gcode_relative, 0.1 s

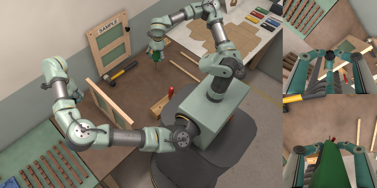R 483 -189 246, 1 0 -100, -70 -72 -1, 42, tips 0 -28 145, 25 15 146, -26 15 146. L 517 376 389, 0 0 -100, 96 -29 0, 26, tips 0 21 146, 17 -11 146, -19 -11 146. Base. Camera -81 518 1233, 38 -38 -84, -74 -68 -3

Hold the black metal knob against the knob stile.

T1 G91 G1 X17.1 Y-16.6 Z-1.8 A0.6 B0.0 C-9.9 S27.3
T2 G91 G1 X-0.1 Y0.4 Z-0.1 A0.0 B0.0 C0.0 S10.6
